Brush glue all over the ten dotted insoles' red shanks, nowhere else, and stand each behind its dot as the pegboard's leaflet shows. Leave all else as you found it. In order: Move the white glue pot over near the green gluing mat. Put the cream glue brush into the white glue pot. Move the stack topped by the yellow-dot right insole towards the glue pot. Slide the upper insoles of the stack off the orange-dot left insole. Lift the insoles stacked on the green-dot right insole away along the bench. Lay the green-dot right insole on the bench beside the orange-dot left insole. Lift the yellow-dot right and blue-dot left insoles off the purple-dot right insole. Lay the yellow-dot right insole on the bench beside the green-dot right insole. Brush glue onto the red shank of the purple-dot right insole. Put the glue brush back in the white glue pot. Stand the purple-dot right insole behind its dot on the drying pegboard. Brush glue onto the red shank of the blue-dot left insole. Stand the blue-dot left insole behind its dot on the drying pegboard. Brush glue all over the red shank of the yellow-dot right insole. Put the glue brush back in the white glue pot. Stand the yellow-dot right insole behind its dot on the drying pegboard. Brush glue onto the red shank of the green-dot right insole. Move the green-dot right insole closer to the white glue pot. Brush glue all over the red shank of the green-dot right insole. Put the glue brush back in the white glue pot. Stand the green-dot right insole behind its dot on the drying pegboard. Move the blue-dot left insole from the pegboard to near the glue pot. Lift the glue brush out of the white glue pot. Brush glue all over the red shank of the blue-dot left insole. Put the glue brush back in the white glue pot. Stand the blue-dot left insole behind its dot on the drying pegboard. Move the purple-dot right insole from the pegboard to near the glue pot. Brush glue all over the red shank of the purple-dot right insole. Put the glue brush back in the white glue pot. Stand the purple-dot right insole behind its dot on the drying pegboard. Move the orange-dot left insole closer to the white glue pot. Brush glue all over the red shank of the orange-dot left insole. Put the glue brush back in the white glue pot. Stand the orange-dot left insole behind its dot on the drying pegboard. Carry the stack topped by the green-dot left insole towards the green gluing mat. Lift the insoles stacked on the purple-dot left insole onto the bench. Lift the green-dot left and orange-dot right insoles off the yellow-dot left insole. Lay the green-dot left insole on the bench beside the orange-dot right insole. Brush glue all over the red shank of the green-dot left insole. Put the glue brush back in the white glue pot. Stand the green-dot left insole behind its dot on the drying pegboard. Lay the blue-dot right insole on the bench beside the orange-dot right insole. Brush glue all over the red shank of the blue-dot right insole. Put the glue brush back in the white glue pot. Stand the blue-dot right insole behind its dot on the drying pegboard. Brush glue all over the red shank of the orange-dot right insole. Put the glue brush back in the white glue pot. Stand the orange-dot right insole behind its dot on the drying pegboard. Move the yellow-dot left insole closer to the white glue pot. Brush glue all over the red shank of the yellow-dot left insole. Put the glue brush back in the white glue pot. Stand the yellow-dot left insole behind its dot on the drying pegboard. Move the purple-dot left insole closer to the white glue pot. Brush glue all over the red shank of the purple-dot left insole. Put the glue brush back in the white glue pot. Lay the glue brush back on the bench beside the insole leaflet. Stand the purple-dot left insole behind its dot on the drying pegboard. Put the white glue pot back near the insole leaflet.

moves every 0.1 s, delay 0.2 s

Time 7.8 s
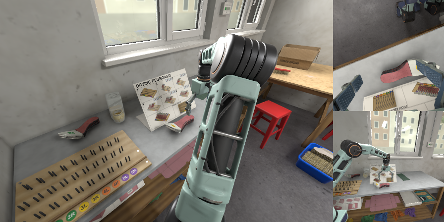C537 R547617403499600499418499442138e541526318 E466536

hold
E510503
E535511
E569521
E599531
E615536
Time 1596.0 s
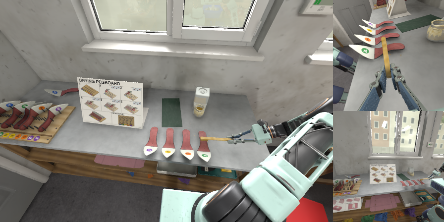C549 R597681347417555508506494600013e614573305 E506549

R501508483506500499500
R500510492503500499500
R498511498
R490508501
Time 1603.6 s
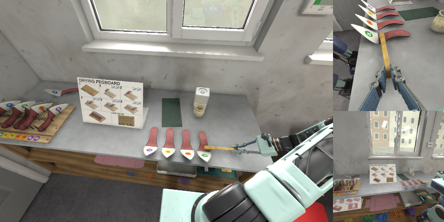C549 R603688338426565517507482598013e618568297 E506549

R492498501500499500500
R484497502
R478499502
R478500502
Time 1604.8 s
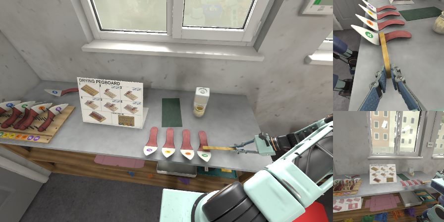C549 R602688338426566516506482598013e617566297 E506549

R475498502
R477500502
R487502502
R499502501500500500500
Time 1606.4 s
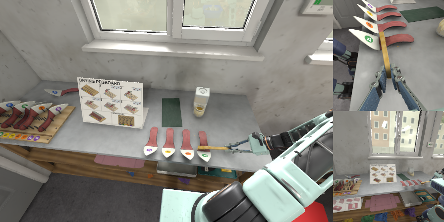C549 R593687338428568516505482598013e615561298 E506549

R523500498499500499500
R520500498
R504498499
R485497501e499492497
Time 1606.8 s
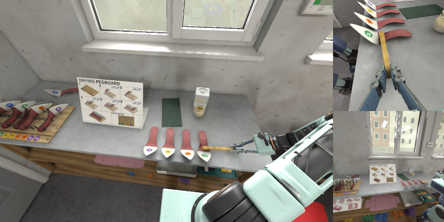C549 R602687338429568516505483598013e616564298 E506549

R476498502e497489498
R477500502e496492501
R487502501e497497502
R499502500500500500500e499500501
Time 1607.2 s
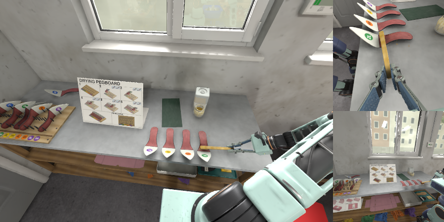C549 R596687338429569516505483598013e616562297 E506549

R511501499
R519500499500501499500
R523500498
R521500498
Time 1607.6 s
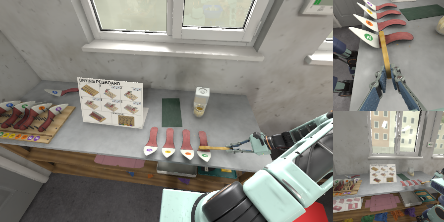C549 R595687338429569516505483598013e615562298 E506549

R503499500
R484497501
R475498502
R477500502
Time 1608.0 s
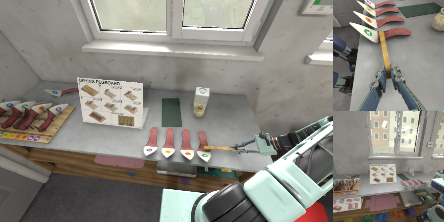C549 R601687338430569516506483598013e616563296 E506549

R487502502500500500500
R499502500500500499500
R511501499
R519500498
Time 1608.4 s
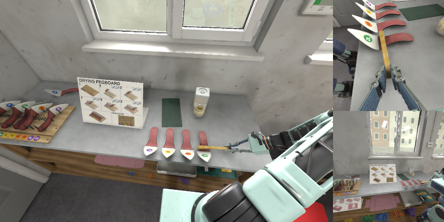C549 R593687338430570516506483598013e614560298 E506549

R523500498
R521500498
R503499500
R484497501500500499500
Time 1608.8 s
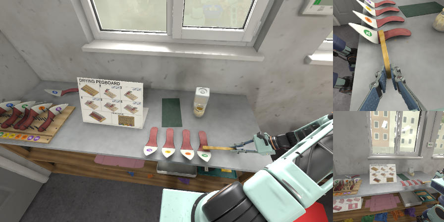C549 R602687338431570516506483598013e616562297 E506549

R475497502
R476500502
R487502501
R499502500500500500500
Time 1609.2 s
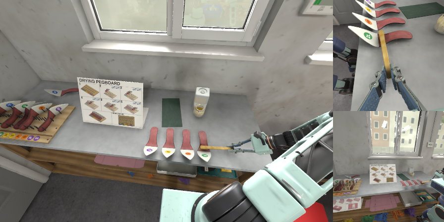C549 R596687338432571517505482598013e615559297 E506549

R511501499
R519501499500500499500
R521500498
R519500498
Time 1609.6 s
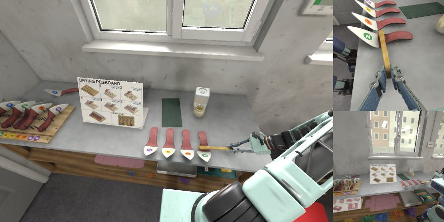C549 R597687338432571517505482598013e614559298 E506549

R512500499
hold
hold
hold
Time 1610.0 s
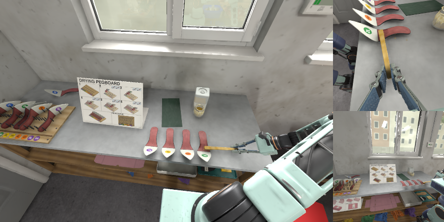C549 R603687338432571517505482598013e616562297 E506549

R503499500
R503499500500500501500
R492500500
R480501501
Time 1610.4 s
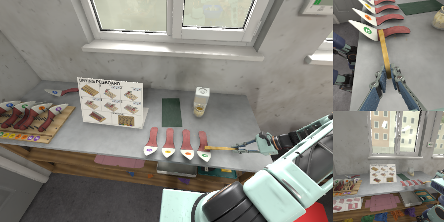C549 R604687338432572517505482598013e616562297 E506549

R485501502
R498502501500500499500
R512501499
R522500498
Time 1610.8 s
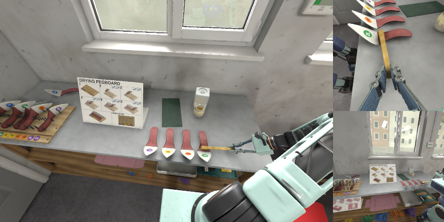C549 R599687338432571517505482598013e615560297 E506549

R527500498
R523501498
R503499500500500499500
R483496502
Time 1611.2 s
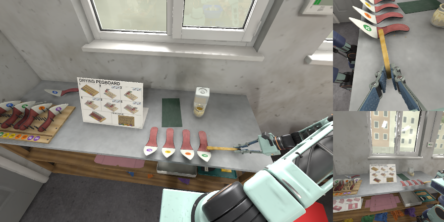C549 R608688337432572516505482598013e617563297 E506549

R472497503
R474500502
R486502501
R498502500500500500500
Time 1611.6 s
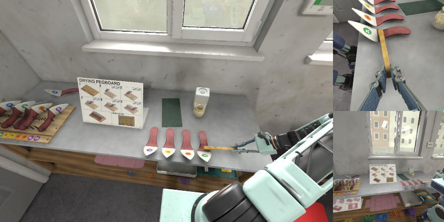C549 R602687338433572517505482598013e615560297 E506549

R511501499
R521501498500501499500
R526500497
R524500498
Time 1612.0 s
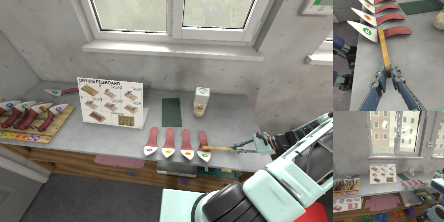C549 R601688338433573517505482598013e615560297 E506549

R504499500
R482497501
R472497503
R474500502
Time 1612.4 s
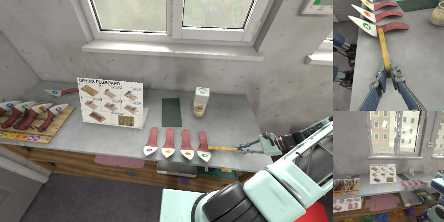C549 R607688338434573517506482598013e616563296 E506549

R485502501
R499502500500500499500
R512501499
R522501499
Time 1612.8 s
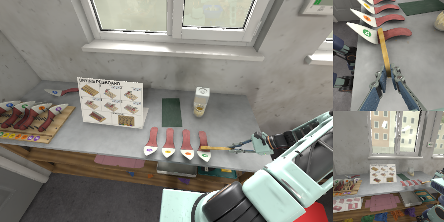C549 R599687338434573517506482598013e614558297 E506549

R526501498
R524500498
R505498499500500499500
R483497501
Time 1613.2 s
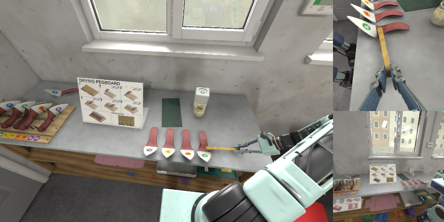C549 R608688337435574517506482598013e616561297 E506549

R472498503
R473500503
R484501501
R499501500500500500500
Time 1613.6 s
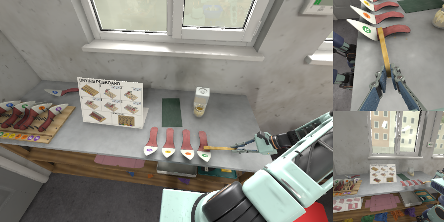C549 R601687338436574517505482598013e614559297 E506549

R513501499
R522501498
R526501497500500499500
R523500498
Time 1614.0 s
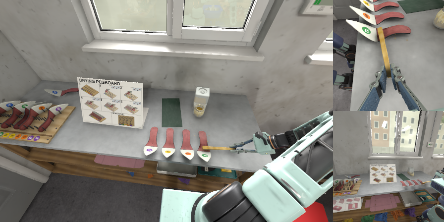C549 R602688338436575517505482598013e614558297 E506549

R504498500
R483497501
R472498503
R473500503
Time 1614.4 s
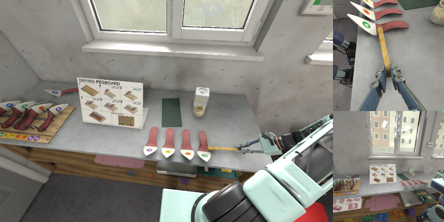C549 R607687338436575517505482598013e615561297 E506549

R485501501
R499502500500500500500
R512501499
R521501497
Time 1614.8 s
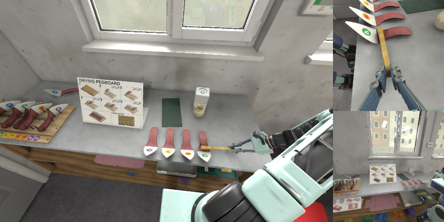C549 R599687338437575517505482598013e613556298 E506549

R526501496500501499500
R524500499
R506493511504500499500
R488488522508500499500
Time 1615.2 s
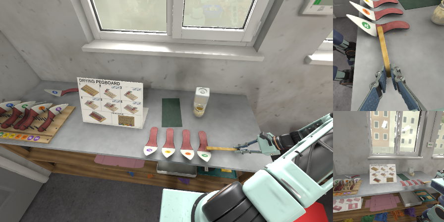C549 R606688337437576517506482598013e615559297 E506549

R487490517506500499500
R496496506
R500499501
hold
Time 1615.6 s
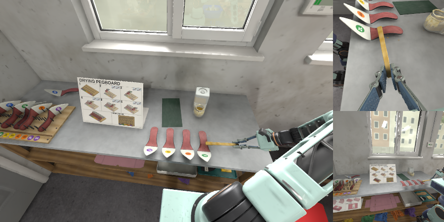C549 R606684343438575523505475597013e614557296 E506549

R498500502499500500500
R493499515490500501500
R486498527482500501500
R474500523486499500500
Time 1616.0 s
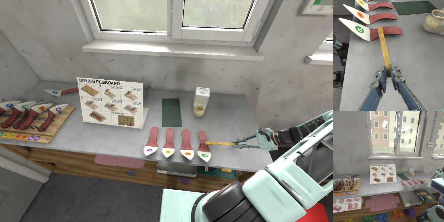C549 R605684345438575522506477597013e614557296 E506549

R469501510
R482501501
R499501500501501500500
R515501499
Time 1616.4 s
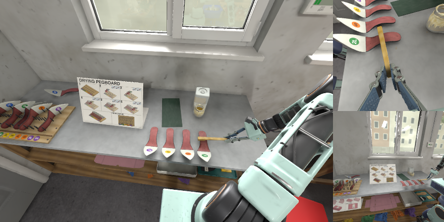C549 R594684352438578509505492600013e605557309 E506549

R528501497500500500500
R534501497500500499500
R531500498
R505498499
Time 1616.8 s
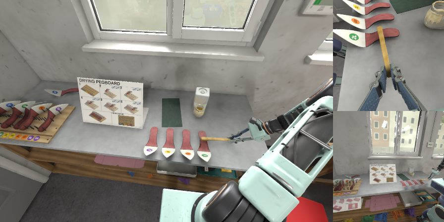C549 R602684351438578510505492600013e607559308 E506549

R478497502
R463498504
R465500503
R480501501
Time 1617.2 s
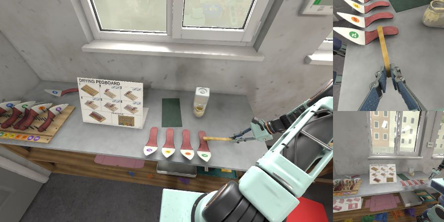C549 R601684352439578510506492599013e607559307 E506549

R498502500500500500500
R516501499
R528501497
R535500496500500499500
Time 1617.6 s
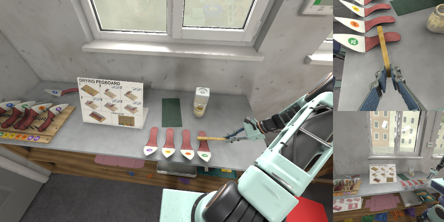C549 R595684352439578510505492600013e604556308 E506549

R531500497
R505498500
R478497502
R464498504
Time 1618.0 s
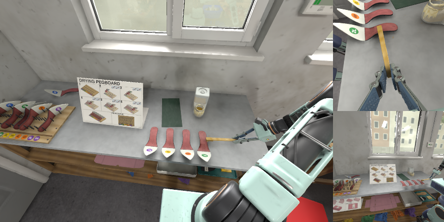C549 R608684351439579510505492600013e608561307 E506549

R465500503
R480502502
R498502500500500500500
R515501498
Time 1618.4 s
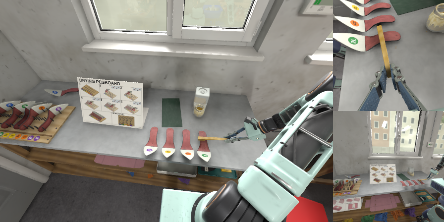C549 R594684352440579510505492600013e604555308 E506549

R528500497500500499500
R535500497
R531501498
R505499500
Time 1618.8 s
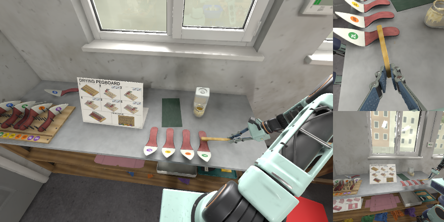C549 R602684351441580510505492600013e605557308 E506549

R477497502e493487499
R463497503e489483501
R465499503
R480502502500500500500
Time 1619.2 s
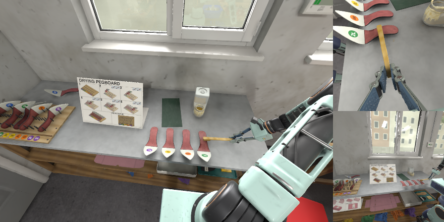C549 R601683351441580510505492599013e606557307 E506549

R497503500
R516501498500500500500
R529500498
R534500498
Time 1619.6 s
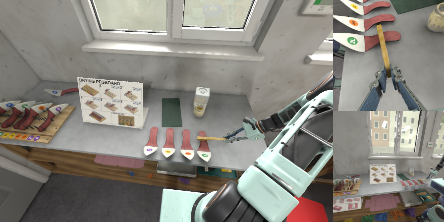C549 R594684352441580510505492600013e604554308 E506549

R531501497499500499500
R505499499
R478496502
R464497503
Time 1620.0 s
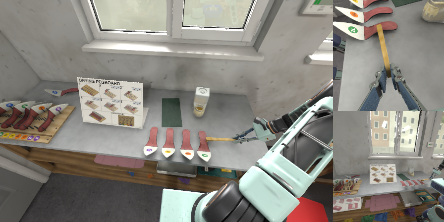C549 R608684351442581509505492600013e607559307 E506549

R465500503
R480502502500500500500
R497502500
R515501499500500500500
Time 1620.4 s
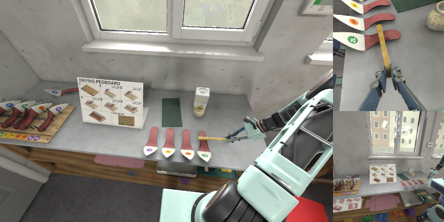C549 R594683352443581509505493600013e603553308 E506549

R529501498
R535500497500500499500
R531500497
R506498499
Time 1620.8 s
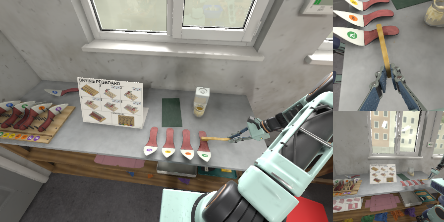C549 R602684351443581509505493600013e604555308 E506549

R477497502
R463498503
R465500503500500500500
R480502502
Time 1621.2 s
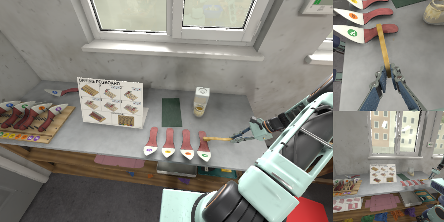C549 R601683351444582510505492600013e605555307 E506549

R498502500500500500500
R516501498
R529500497500500499500
R534501497
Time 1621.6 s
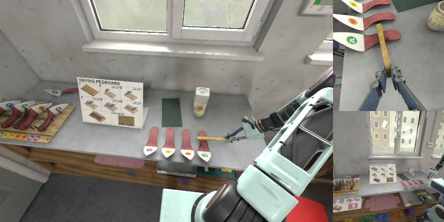C549 R595684352444582509505492600013e602552309 E506549

R531501498499500500500
R508497507495500500500
R485493515491500500500
R483494513492500499500
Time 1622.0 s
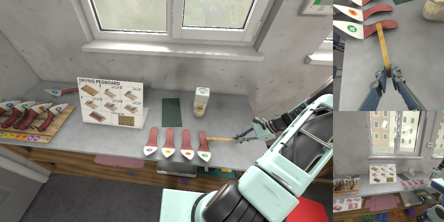C549 R607684351444582509505493600013e606557308 E506549

R493498505
hold
hold
R490501510491500501500
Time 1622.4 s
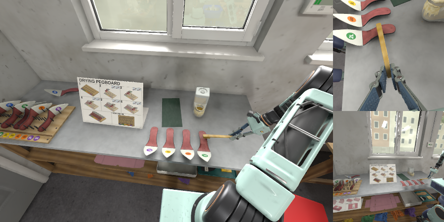C549 R603682355445583501505502600013e600557313 E506549

R482503518483500501500
R485505516486499499500
R495505510
R501504511499500500500
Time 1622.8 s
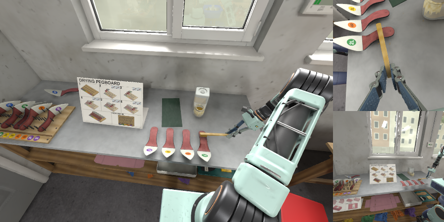C549 R598683360444582488505518598013e597562319 E506549

R502504517498500500500
R502504520497500499500
R503504519498500499500
R503505519
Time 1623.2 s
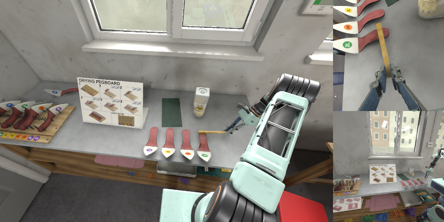C549 R598685365445582485505521598013e594569324 E506549

R503504516502500499500
R500497500503500499500
R497490482504501500500
R496489468
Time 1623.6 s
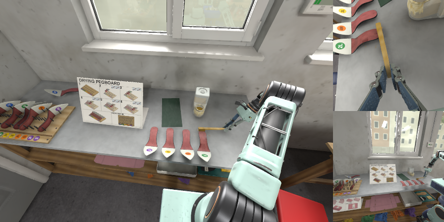C549 R599686373446583484505522597013e593578327 E506549

R496493464501500500500
R497499480
R500503501498499500500
R501506514497499500500
